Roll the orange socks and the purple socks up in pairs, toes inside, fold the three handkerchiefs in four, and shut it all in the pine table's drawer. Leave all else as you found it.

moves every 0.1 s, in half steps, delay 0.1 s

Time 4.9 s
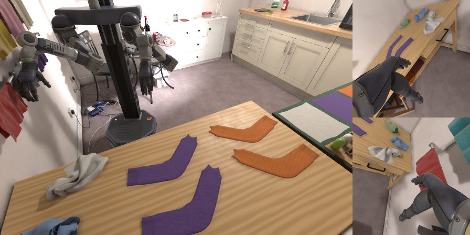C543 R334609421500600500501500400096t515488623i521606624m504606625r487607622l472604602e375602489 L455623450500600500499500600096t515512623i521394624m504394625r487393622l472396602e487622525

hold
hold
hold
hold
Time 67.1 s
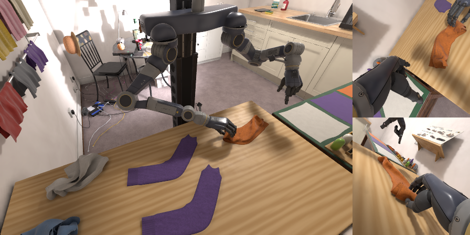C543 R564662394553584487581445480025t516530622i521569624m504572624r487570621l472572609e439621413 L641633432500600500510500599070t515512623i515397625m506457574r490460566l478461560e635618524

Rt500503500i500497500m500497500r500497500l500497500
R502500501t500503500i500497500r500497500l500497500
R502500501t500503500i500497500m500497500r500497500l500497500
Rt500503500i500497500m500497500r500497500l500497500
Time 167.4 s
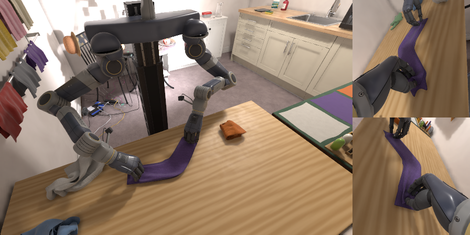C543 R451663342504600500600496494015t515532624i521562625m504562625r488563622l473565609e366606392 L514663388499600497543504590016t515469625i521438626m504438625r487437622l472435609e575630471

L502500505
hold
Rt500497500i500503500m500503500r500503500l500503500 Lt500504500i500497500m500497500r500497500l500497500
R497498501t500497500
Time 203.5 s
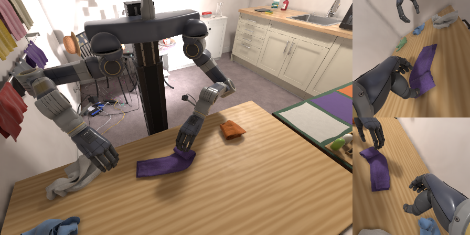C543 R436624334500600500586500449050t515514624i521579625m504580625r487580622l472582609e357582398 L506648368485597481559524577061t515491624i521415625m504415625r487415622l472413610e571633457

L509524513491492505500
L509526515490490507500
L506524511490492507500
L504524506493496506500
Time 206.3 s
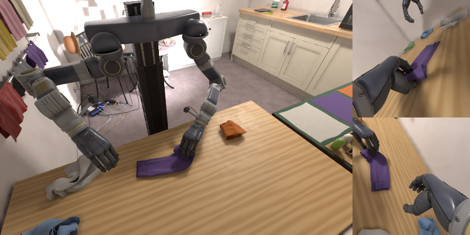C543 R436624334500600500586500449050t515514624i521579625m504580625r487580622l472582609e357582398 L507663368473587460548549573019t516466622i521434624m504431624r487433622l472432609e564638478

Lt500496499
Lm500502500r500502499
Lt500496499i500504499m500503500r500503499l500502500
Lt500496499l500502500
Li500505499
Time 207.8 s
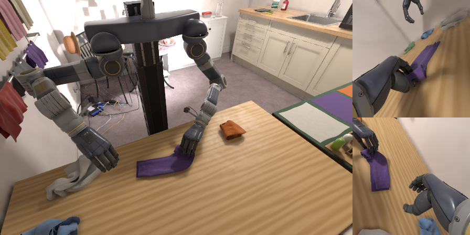C543 R436624334500600500586500449050t515514624i521579625m504580625r487580622l472582609e357582398 L507663368473587459548550572012t516463623i521437625m504436625r487440622l472439609e565638479

hold
hold
hold
hold
Ll500501500
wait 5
L514496513501500498500
L529494522503500497500
L535492525505500498500
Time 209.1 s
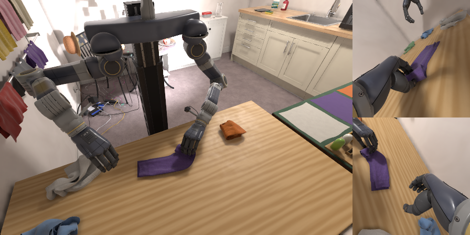C543 R436624334500600500586500449050t515514624i521579625m504580625r487580622l472582609e357582398 L509662370474587459548549573012t516463623i521437625m504436625r487441622l472440609e566637479

L531492523505500498500
L526490521503500497500
L521490516503500497500
L513490510506500496500
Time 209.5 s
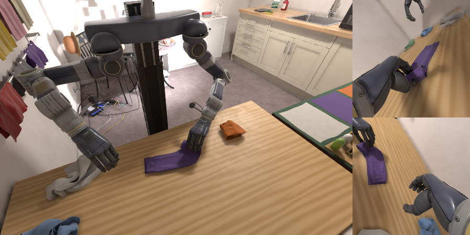C543 R436624334500600500586500449050t515514624i521579625m504580625r487580622l472582609e357582398 L516661374475589462549545574011t516463623i521437625m504437625r487441622l472440609e571632483

L508488506506502496500
L502488501513504491500
L496486498520506485500
L495484496524508482500
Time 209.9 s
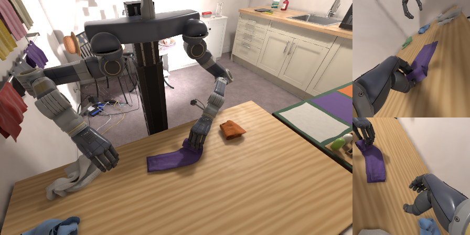C543 R436624334500600500586500449050t515514624i521579625m504580625r487580622l472582609e357582398 L517659375480593470553536577011t516463623i521437625m504437624r487441622l472440609e573631481

L494482493524508480500
L493482492524508480500
L491484491524508482500
L489486491524508482500
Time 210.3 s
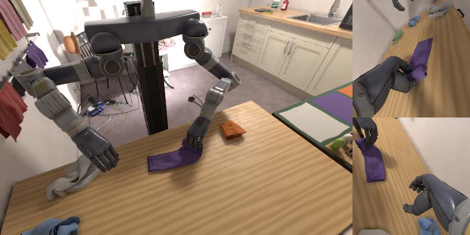C543 R436624334500600500586500449050t515514624i521579625m504580625r487580622l472582609e357582398 L516655374493599489562513578011t516463623i521437625m504437624r487441622l472440609e578627464

L489488491524508480500
L487490490524508480500
L487492490523510479500
L485494489521512479500
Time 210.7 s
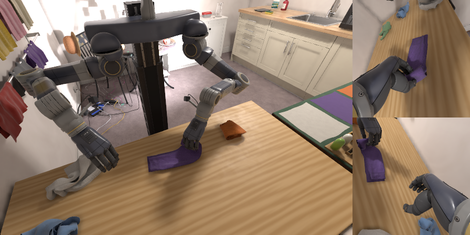C543 R436624334500600500586500449050t515514624i521579625m504580625r487580622l472582609e357582398 L514653372508599508567489574011t516463623i521438625m504437624r487441622l472440609e581618443

L483494488521512479500t500493498
L482496485521510479500
L481498485521510479500i500505498
L482498485521510479500
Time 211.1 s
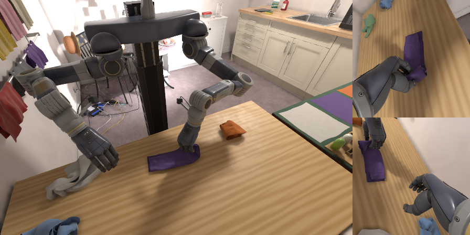C543 R436624334500600500586500449050t515514624i521579625m504580625r487580622l472582609e357582398 L511652369525594522569466564011t516463623i521438625m504437624r487441622l472440609e577608425

L482498487521510479500e454458433
L482502487520510476500
L482504485518510475500
L482508487517508477500
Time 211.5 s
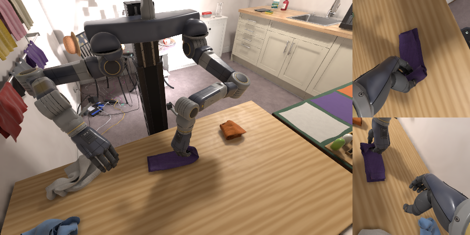C543 R436624334500600500586500449050t515514624i521579625m504580625r487580622l472582609e357582398 L507652366543584534565445552011t516463623i521438625m504437624r487441622l472440609e566600410

L482512487517508477500
L483512488518508475500
L483514488518508475500
L483514488516508474500
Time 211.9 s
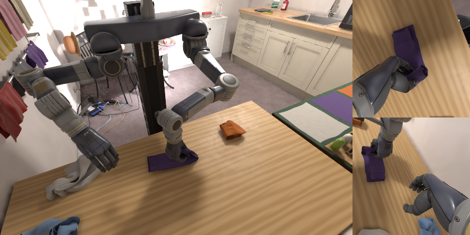C543 R436624334500600500586500449050t515514624i521579625m504580625r487580622l472582609e357582398 L504654363560569541556427540011t516463623i521438625m504437624r487441622l472440609e551596400

L483514488515508476500
L487512490508506486500
L490510493
L495506496
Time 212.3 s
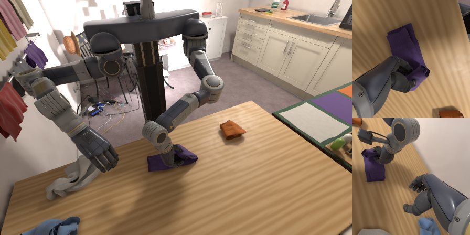C543 R436624334500600500586500449050t515514624i521579625m504580625r487580622l472582609e357582398 L501657360571556544547417530011t516463623i521438624m504437624r487441622l472440609e535595395

hold
L501498503500500500500
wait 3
L501500503
L497504501
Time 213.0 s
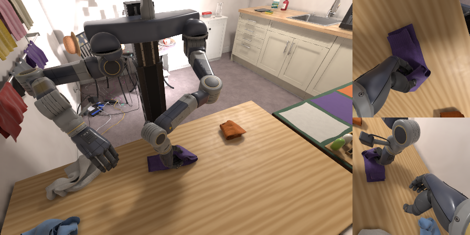C543 R436624334500600500586500449050t515514624i521579625m504580625r487580622l472582609e357582398 L500657360571556544547417530011t516463623i521438624m504437624r487441622l472440609e533595395

L496506500
L496504500
Li499505499
L501496503t500497499i499503500m500501500r501499500l500498500
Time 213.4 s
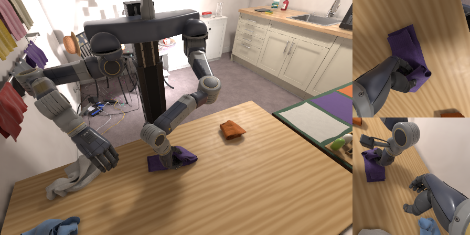C543 R436624334500600500586500449050t515514624i521579625m504580625r487580622l472582609e357582398 L500658360571556544547417530011t516463623i521438624m504437624r487441622l472440609e532595395

L501496503t499505501i500498501m500498501r500494500l500494500
L501496503t499509501i500495500m500496501r500492500l500492500
L499496502t499509501l500493500
L499494502t500511500i500493500m500494500r500493500l500493500
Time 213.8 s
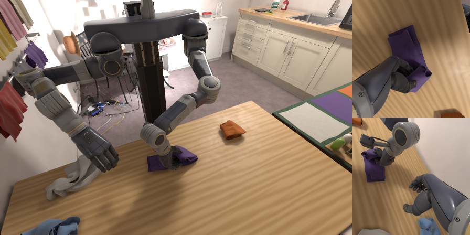C543 R436624334500600500586500449050t515514624i521579625m504580625r487580622l472582609e357582398 L499658360570556544547417530017t515468624i521436625m504435625r487436622l472435609e532595395

Lt500505500i500496500m500497500r500497500l500496500
L497494501498500504500t500505500i500496500m500496500r500495500l500495500
L494494499497502507500t500503500i500497500m500496500r500496500l500496500
L491492496494502508500i500497500l500496500
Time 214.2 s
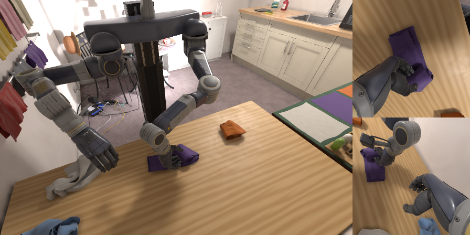C543 R436624334500600500586500449050t515514624i521579625m504580625r487580622l472582609e357582398 L499657359570557544548418530032t515477624i521430625m504430625r487430622l472428609e532595395

L489492495494502508500t500503500i500496500m500496500r500497500l500496500
L487490494495502506500
L486490496497502507500t500503500i500497500m500497500r500497500l500497500e499490497
L488490497496502509500
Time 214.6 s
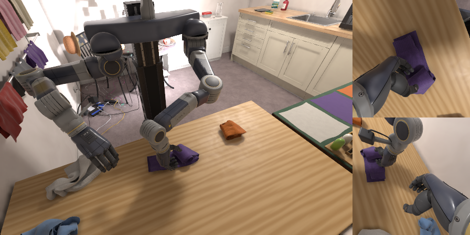C543 R436624334500600500586500449050t515514624i521579625m504580625r487580622l472582609e357582398 L496656358567562540553422533040t515480624i521425625m504425625r487425622l472423609e533594395

L495488498493502510500t500504500i500497500m500497500r500496500l500497500
L499486502488502517500
L505484504485500524500t500504500i500496500m500496500r500496500l500497500
L508482506486500526500l500497500
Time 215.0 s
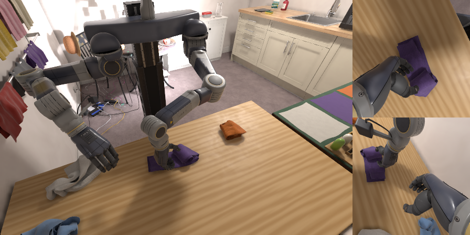C543 R436624334500600500586500449050t515514624i521579625m504580625r487580622l472582609e357582398 L494654357562570535560429536046t515484624i521422625m504422625r487422622l472420610e538593395

L508478506485500528500t500504500i500496500m500497500r500497500l500496500
L507476508483500527500m500498500r500497500
L507476508483500527500t501504500i500497500m500497500r500497500l500497500e560512532
L512474508483500527500i500497500m501497500r500497500e557514535
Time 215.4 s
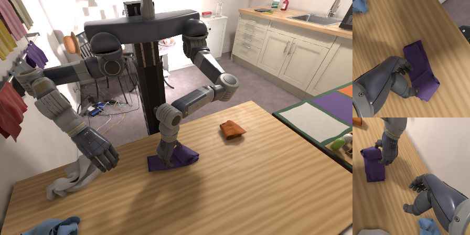C543 R436624334500600500586500449050t515514624i521579625m504580625r487580622l472582609e357582398 L495650357546585526574448543054t514488624i521418625m503419625r487418622l472415610e552596401

L516474509484498526500t500503500i500497500m501497500r501497500l501497500e554520540
L519486515484494526500m500498500e555530549
L523496517482490525500t500502500i500498500m500498500r500498500e555538558
L525500518482488525500m500498500e550544564
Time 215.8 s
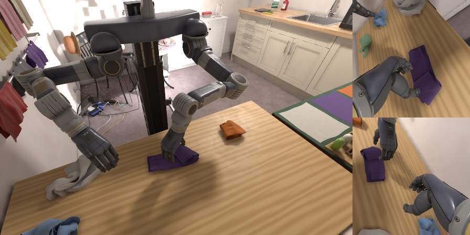C543 R436624334500600500586500449050t515514624i521579625m504580625r487580622l472582609e357582398 L497645358527595515581469550061t515491624i521415625m504415625r488415622l472411609e565601410

L524502520482488525500t500502500i500498500m500498500r500498500l500499500e543546570
L524502520480488524500m500498500
L524502520480488524500t500502500i500498500m500498500r500498500l500498499
L525502518482488525500t500502500
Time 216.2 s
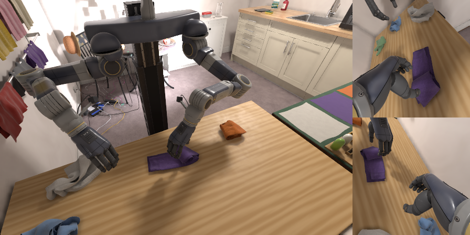C543 R436624334500600500586500449050t515514624i521579625m504580625r487580622l472582609e357582398 L502646362507600502580493560065t515493624i521413625m504413625r488413622l473411609e575611425

L525502518482488525500t500502500i500498500m500498500r500498500l500497499
L524504520482488525500t500502500l499496499
L522504519483488523500
L514500513490492513500
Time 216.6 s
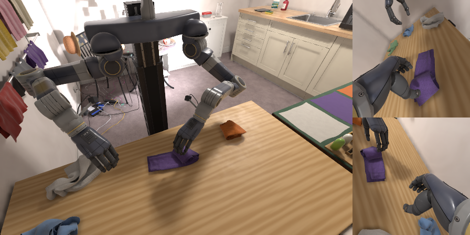C543 R436624334500600500586500449050t515514624i521579625m504580625r487580622l472582609e357582398 L506647365488599488573516566069t515495624i521411625m504411625r488411622l473410609e577624445

hold
L500500500500500500500
hold
L499502502500502500500t500498500i500501500r500502500l500502501
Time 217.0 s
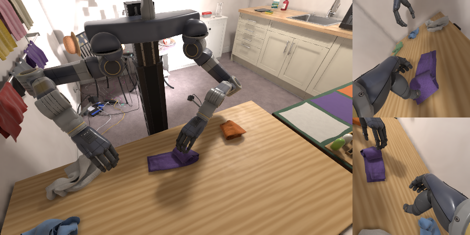C543 R436624334500600500586500449050t515514624i521579625m504580625r487580622l472582609e357582398 L508647366483597483569524568069t515495624i521411625m504411625r488411622l472409608e576628452

L492512503497506501500t500494500i500503500m500501500
L486524502497510503500t500496500i500504500m500503500l500503501
L486528502497514503500t500496500i500504500m500505500r500504500l500504500
L488526501497514503500t500498500i500502500m500501500r500504500e496502500
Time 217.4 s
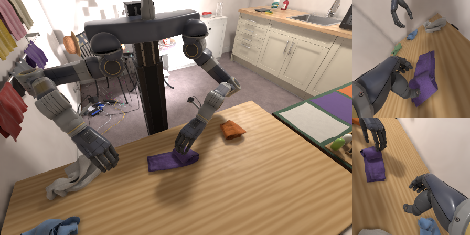C543 R436624334500600500586500449050t515514624i521579625m504580625r487580622l472582609e357582398 L506650365481597483572525565064t515491624i521414625m504412625r488412622l472411609e575629452

L493524501t500492500i500504500m500501500e497502501
L495522502499502502500t500499500i500501500r500502500l500501500
L497520503t500495500i500503500m500503500
L499518502t500502500i500501500m500503500r500502500
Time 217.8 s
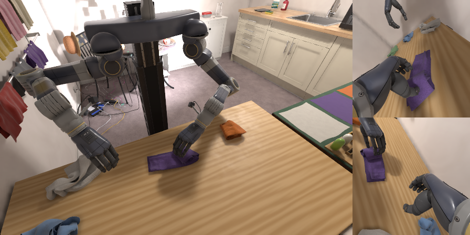C543 R436624334500600500586500449050t515514624i521579625m504580625r487580622l472582609e357582398 L504655365479596483575528560056t515487624i521417625m504414625r488416622l472414609e574630453

L499516502t500497500i500502500m500501500r500505500l500504500
L499514502t500499500i500503500m500504500r500503500l500503500
L499510502t500498500i500502500m500501500r500504500l500505500
L499504502499500502500t500493500i500504500m500502500r500503500
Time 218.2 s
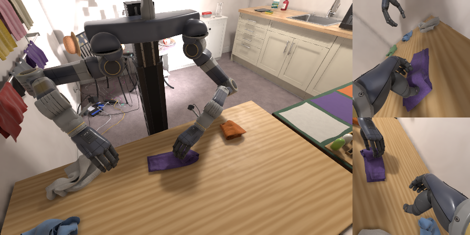C543 R436624334500600500586500449050t515514624i521579625m504580625r487580622l472582609e357582398 L503659365478596483575528560052t515485624i521419625m504417625r488420622l472418609e572632454

L499502502497500503500t500498500m500505500
L500502500497500503500t500497500m500502500r500504500l500503500
L500502500498500504500i500503500m500503500
L499500502496500505500t500496500i500505500m500505500r500504499l500504500
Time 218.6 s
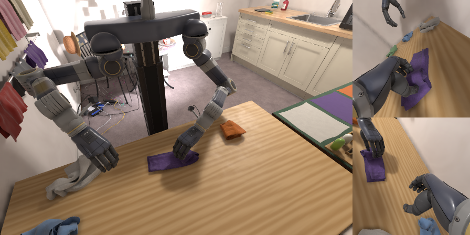C543 R436624334500600500586500449050t515514624i521579625m504580625r487580622l472582609e357582398 L503660365477595481575530559045t515482624i521423625m504421625r488423622l472422609e571633455

L499500502
L499502502497500503500t500496500i500505500m500505500r500504500l500504500
L499502502498500505500t500497500m500505500
L499500502498500505500i500501500m500501500r500505500l500505500
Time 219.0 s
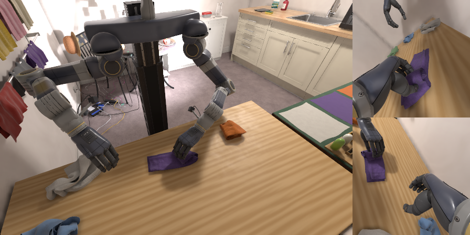C543 R436624334500600500586500449050t515514624i521579625m504580625r487580622l472582609e357582398 L503660365475594479574533558036t515478624i521428625m504426625r488428621l472426609e570634457

L499500502496500505500t501492498i500503499m500502499r500505500l500505500
L501502503496500505500t501488498i500506499m500503499
L501502503496500505500
L502500501496500505500r500502500l500502500
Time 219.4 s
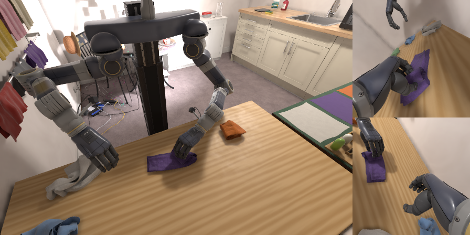C543 R436624334500600500586500449050t515514624i521579625m504580625r487580622l472582609e357582398 L503661365471593477573537558025t516471623i521432625m504430625r488433622l472431609e569635459

L501500503495500506500t500496499i500504500m500503500r500503500l500503500
L501500503495500506500t500496499m500503500r500503500
L501500503496500505500t500496499i500504499m500503500r500503500l500503500
Lt500496499i500504499m500503500r500503500
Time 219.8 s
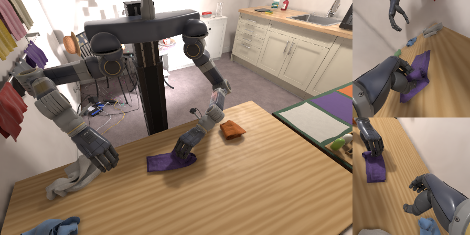C543 R436624334500600500586500449050t515514624i521579625m504580625r487580622l472582609e357582398 L502661365467591474571543556016t516466622i521436625m504433624r488436622l472434609e567637462

Lt500496499l501502500
Lt500495499l501502500
Li500503500m500501500r500502500
Lm500502500l500502500
Lt500495499i500504499
Li500505499r500502500
Lt500494499m500502500l500501500
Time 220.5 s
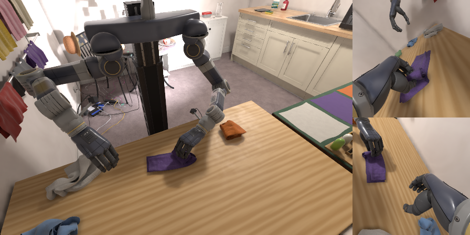C543 R436624334500600500586500449050t515514624i521579625m504580625r487580622l472582609e357582398 L503661365466590473571543556011t516465623i521439625m504437625r488440622l473439609e566638462

Lm500502499l500501500
Lt500493498i499505499m500503499r500502499l500502500
Lr500503499
Lt500493498
Ll500501500
Li500506499
Lt500492498m500502500
L501498503501500498500i500506498
L499492502504500495500i500506498m500503500r500502500l500501500
L499486502509500491500t501491497m500503499
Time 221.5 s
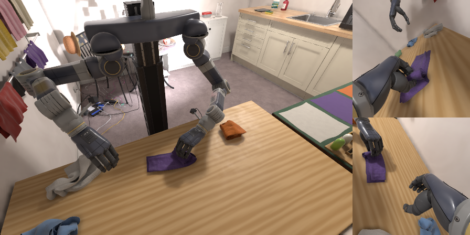C543 R436624334500600500586500449050t515514624i521579625m504580625r487580622l472582609e357582398 L503661365467590473571543556010t516464624i521440626m504439625r488442622l472441609e566637462

L499484502509500489500i500506498l500501500
L498484499508500488500r500502500l500501500e526474468
L498486499508500488500
L499486502510500487500
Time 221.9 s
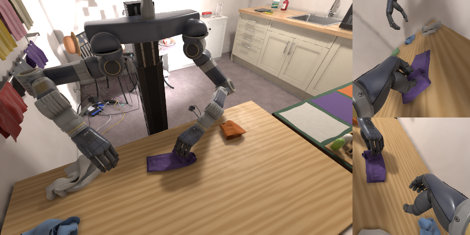C543 R436624334500600500586500449050t515514624i521579625m504580625r487580622l472582609e357582398 L502658365474594479574534558009t516464624i521440625m504440625r487443622l472443609e571633456

L497486501514504484500
L494486499516506479500
L491486496518506475500
L489486495519508473500
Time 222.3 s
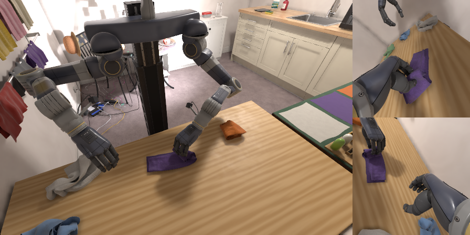C543 R436624334500600500586500449050t515514624i521579625m504580625r487580622l472582609e357582398 L502655365486598489579518559009t516465624i521440625m504440625r487444622l472443609e575626445

L491490496519508473500
L488492497518506475500
L488494497515506476500
L488496497515506476500
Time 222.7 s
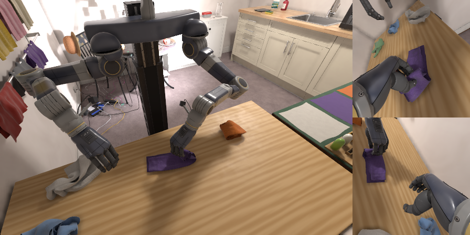C543 R436624334500600500586500449050t515514624i521579625m504580625r487580622l472582609e357582398 L501653364506600504583493556009t516465624i521440625m504440625r487444622l472443609e574615428

L488496497516506474500e473452435
L488498497516506474500e466454439
L488498497513506475500e459460444
L488500497513506475500
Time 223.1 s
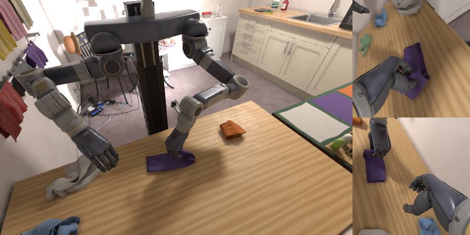C543 R436624334500600500586500449050t515514624i521579625m504580625r487580622l472582609e357582398 L499653363525596515582471550009t516465624i521440625m504440625r487444622l472443609e568605414

L488500497516506474500
L488500497516506474500
L488502497513506475500
L490504498511504476500
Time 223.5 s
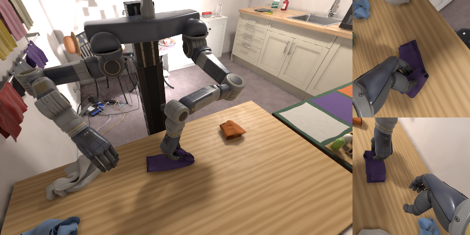C543 R436624334500600500586500449050t515514624i521579625m504580625r487580622l472582609e357582398 L496653362544587524576450541009t516465624i521440625m504440625r487444622l472443609e557598404

L490508498511504476500
L490510498512506475500
L489510500512506475500
L491512500512504475500
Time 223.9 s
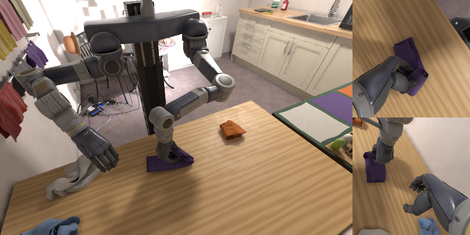C543 R436624334500600500586500449050t515514624i521579625m504580625r487580622l472582609e357582398 L495654361560574529566433533009t516465624i521440625m504440625r487444622l472443609e545595398

L492514499511504476500
L492512499510504478500
L494510499507502485500
L497508501
